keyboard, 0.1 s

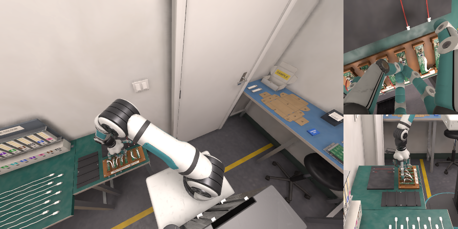R -361 870 345, 15 99 1, 65 -9 -75, 0, tips 0 -5 144, 89 -29 145, 6 6 145, -6 6 144, -89 -29 145. Base. Camera 1731, 0 77 63, 100 0 0

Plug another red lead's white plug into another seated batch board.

> d2 w1 k1 j1
